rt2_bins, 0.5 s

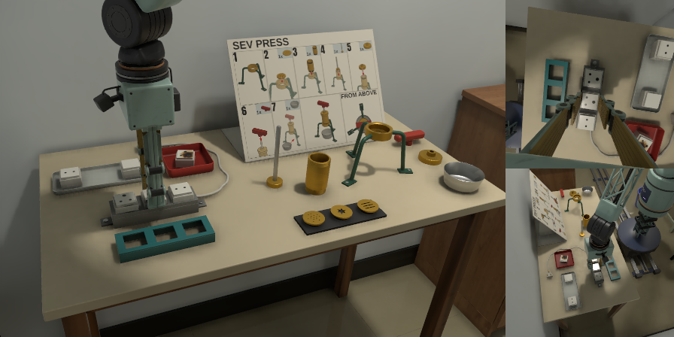R 701 561 59, -1 0 -100, 100 1 -1, 42. Camera -90 677 589, 79 -33 -52, -36 -93 4

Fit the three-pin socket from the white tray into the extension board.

0 128 128 128 128 128 128 171
